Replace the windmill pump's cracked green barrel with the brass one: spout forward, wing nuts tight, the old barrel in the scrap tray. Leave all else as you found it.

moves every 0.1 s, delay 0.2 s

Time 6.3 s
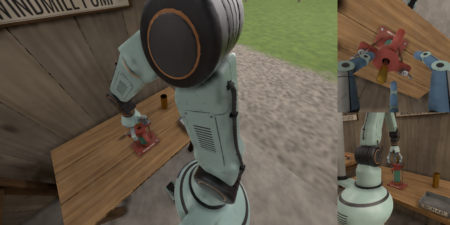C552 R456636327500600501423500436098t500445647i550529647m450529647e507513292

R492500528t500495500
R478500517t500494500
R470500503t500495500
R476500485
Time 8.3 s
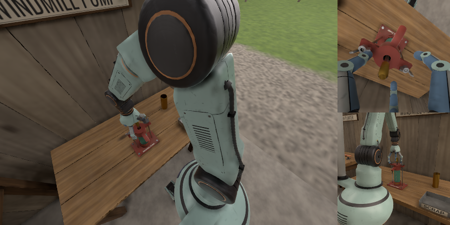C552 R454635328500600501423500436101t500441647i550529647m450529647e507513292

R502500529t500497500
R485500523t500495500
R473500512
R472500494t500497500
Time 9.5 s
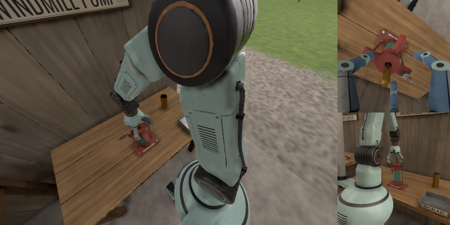C552 R459635328499600501423500436098t500445646i550529647m450529647e510512291

R488500514t500495501
R488500506t500498501
R492500501
R496500500t500501500
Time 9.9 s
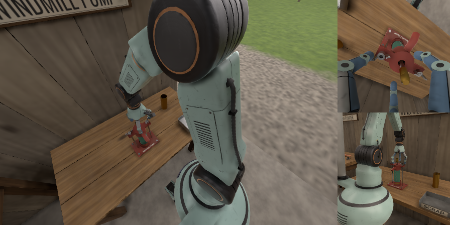C552 R458635337500600500423500437100t500442647i550529647m450529647e508514295

hold
hold
hold
R503494500
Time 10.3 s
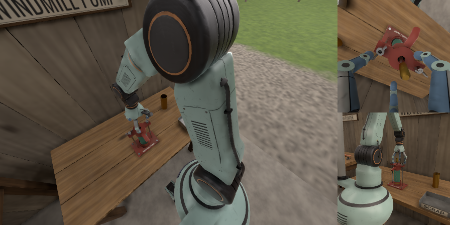C552 R456635337500600500423500437100t500442647i550529647m450529647e506515296

R506489499
R504484499
R500481499
R490481499
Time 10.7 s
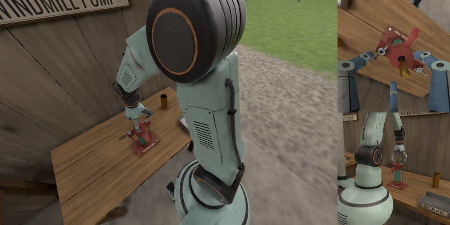C552 R458633337500600500423500437100t500442647i550529647m450529647e508513295

R480484497
R469490491
R460495484
R458501476
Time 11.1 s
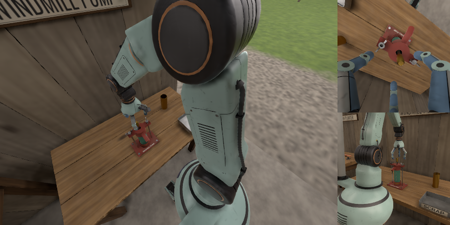C552 R453625337500600500423500437100t500442647i550529647m450529647e509512292

R461505470
R468509466
R476513466
R484516473
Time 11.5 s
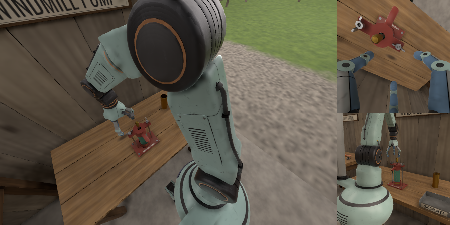C552 R437624327500600501423501437100t500442647i550529647m450529647e501515292

R492518482
R497520492
R500519497
R500513497
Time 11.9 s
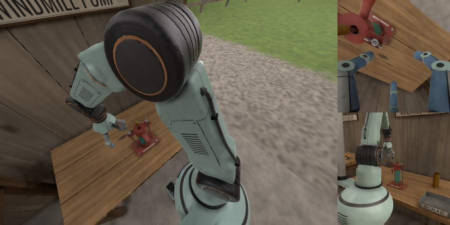C552 R429631316500600501423501437100t500442647i550529647m450529647e495518290

R500505494
R502502493
R504500494
R504500494
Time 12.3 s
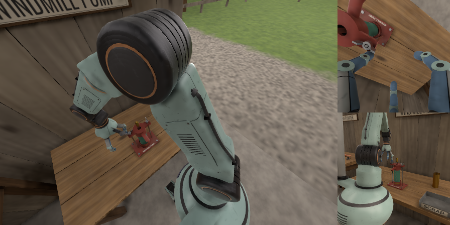C552 R429637314500600500423500437100t500442647i550529647m450529647e492519290

R505500493
R507500492
R509500491
R510500490
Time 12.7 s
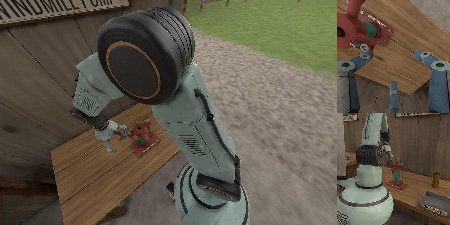C552 R430637312499600501424500435100t500442647i550529647m450529647e493518289

R511500490
R511500492
R508499497t500499499
hold
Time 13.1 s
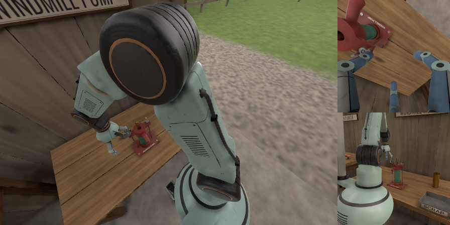C552 R432637309500600501424500435099t500443647i550529647m450529647e495517288

hold
Rt500497500
Rt500496500
R502500500
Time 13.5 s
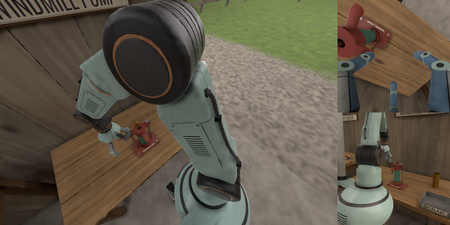C552 R434637309500600500423500436098t500444646i550529647m450529647e496517288

R509499503t500496500
R515498507t500496500
R513498518
R506499527t500495500
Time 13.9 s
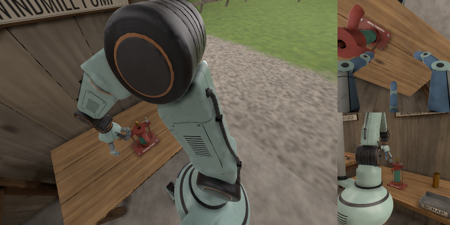C552 R435637309500600500423500437099t500443646i550529647m450529647e497516288

R490500526
R475500516
R471500498
R476500481t500502500
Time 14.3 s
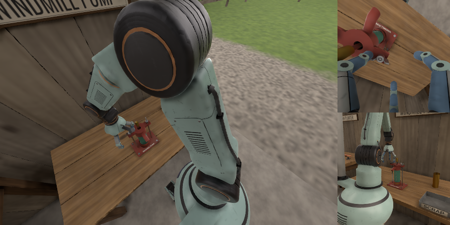C552 R437636318500600500422500437102t500439646i550529647m450529647e497517291

R493500471t500504501
R510499471t500506501
R524499483t500506501
R531500500t500505500
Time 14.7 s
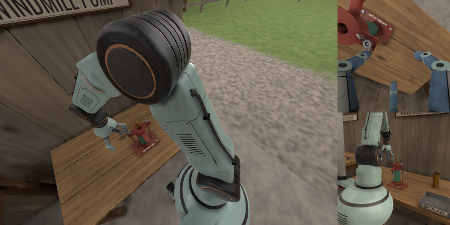C552 R428636313500600501423500437104t500436646i550529647m450529647e492519290

R524500518
R509500529
R490500528t500496500
R476500518t500495500
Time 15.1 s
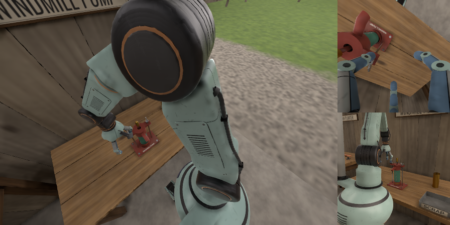C552 R438636312499600501423500436097t500446647i550529647m450529647e499515289

R472500499
R475500482
R491500472
R508499471t500503500
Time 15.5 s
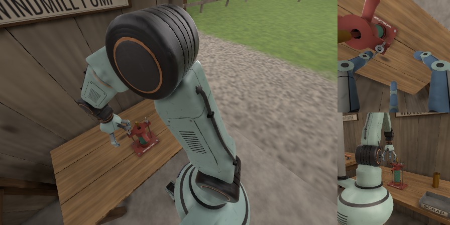C552 R431636318500600500422500437102t500440647i550529647m450529647e493519292

R523499483t500504500
R531500498t500504500
R524500517
R510500529
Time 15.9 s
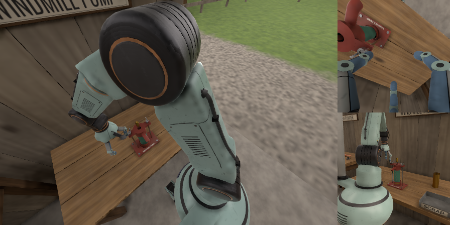C552 R433635309500600501423500436100t500442647i550529647m450529647e496517288

R492500528t500496500
R477500519t500495500
R471500501
R474500484t500499500
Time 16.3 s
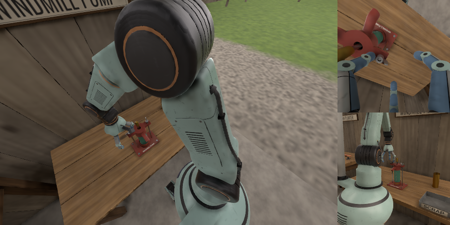C552 R437635318500600500422500437098t500445647i550529647m450529647e498516291

R490499473
R507499471t500503500
R523499482t500504500
R531500497t500504500
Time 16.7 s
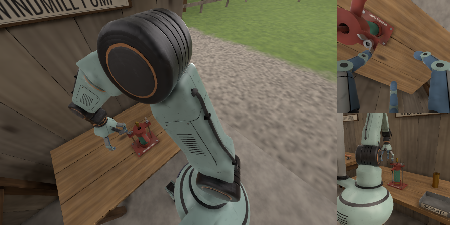C552 R428635313500600500423500437103t500438646i550529647m450529647e493519290

R525500515
R512500527
R493500528t500496500
R478500521
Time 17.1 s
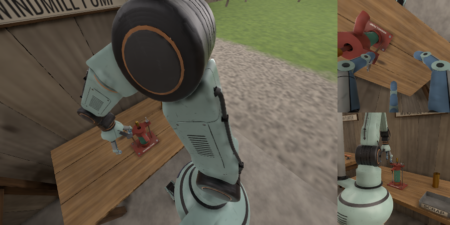C552 R438635312499600501423500436097t500446646i550529647m450529647e499515289

R472500502t500496500
R474500486
R486500479
R498500481t500503500
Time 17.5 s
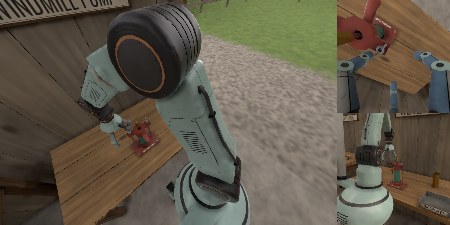C552 R432635319500600500422500437101t500440646i550529647m450529647e494519292

R504500487t500505500
R505500492t500505500
hold
hold
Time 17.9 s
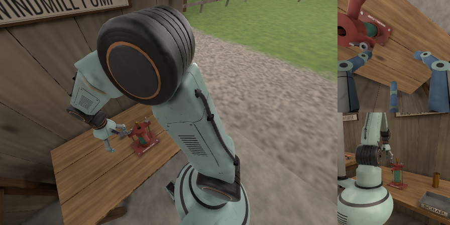C552 R429635311500600501423500437101t500440646i550529647m450529647e493518289

Rt500500501
R500500500
R500499500t500504500i496497500m505497500
R498494502t500511500i490494500m510494500
R497489505
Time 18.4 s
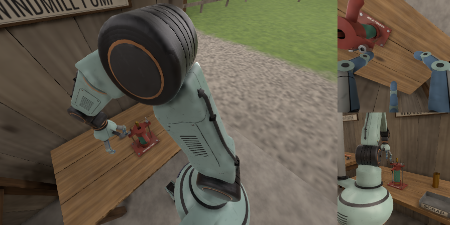C552 R430635311500600500423500437100t500442647i550529647m450529647e494518289

R498485504500501500500t500508500i490494500m510494500
R500483501500503500500t500508500i490494500m510494500
R501485501500507500500t500511500i489494500m510494500
R502489502500512500500t500512500i489494500m511494500
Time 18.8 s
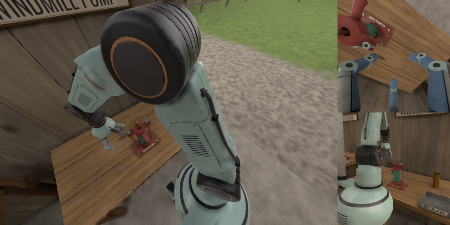C552 R429631312500600500422500437078t500453647i541523647m459523647e495517289

R504494503500514500500t500511500i495497500m505497500
R507496505500515500500t500506500i495497500m505497500
R509498506499517500500t500504499i494497499m505497499
R511499508499517500500t500510497i486492495m514492495
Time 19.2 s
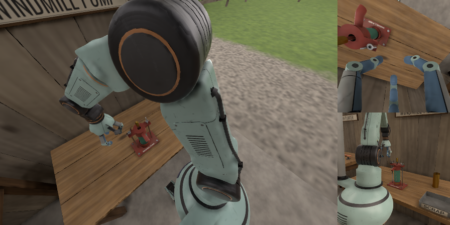C552 R430626313500600500414500450052t500466647i529517647m471517647e498515288

R513501510500518500500t500501500i499500500m501500500
R515503510500518500500t500498501i503502501m497502501
R515505510500518500500
R515505510500518500500
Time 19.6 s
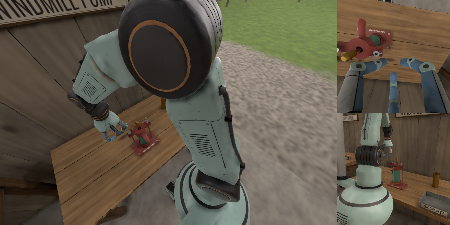C552 R434625316500600500404500474032t500474645i520512644m480512644e501514288

R513505509500518500500t500499500
R511505508500517499500
R509505507500515499500
R508504506500515500500
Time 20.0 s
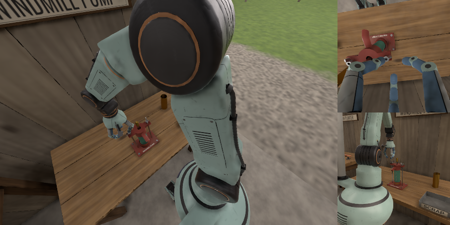C552 R441627320499600500400499501045t500469647i526515647m473516647e504513289

R506503504500515500500
R504502503500513500500
R502501502500507500500
hold
